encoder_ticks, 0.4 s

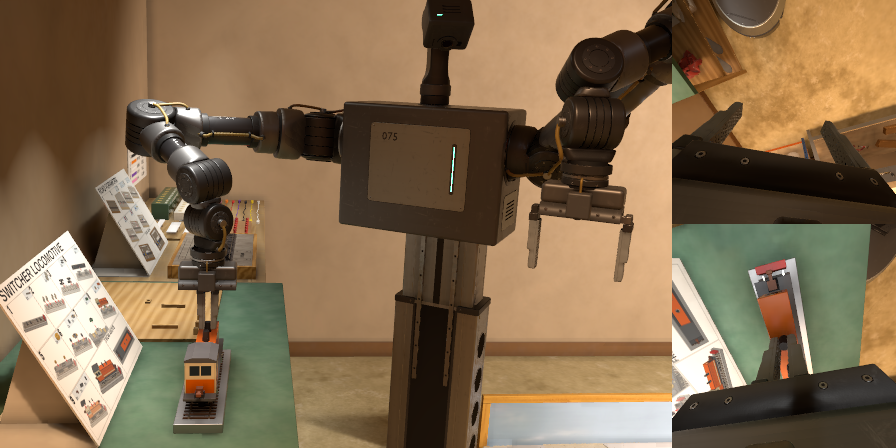R joints 96 47 -115 123 -70 -8 130, 421 -312 118, 0 0 -100, -55 84 0, 11. L joints -30 140 30 120 -58 30 155, 440 367 349, 0 0 -100, 0 100 0, 110. Torso joints 804. Base. Camera 1477 489 605, -88 -44 -21, -45 89 4
3138,2584,740,3444,1248,1960,3530,11,1710,3640,2392,3417,1391,2389,3816,110,804,0,0,2048

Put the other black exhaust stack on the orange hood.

3138,2585,740,3445,1247,1960,3533,23,1710,3640,2392,3417,1391,2389,3816,110,804,0,0,2048
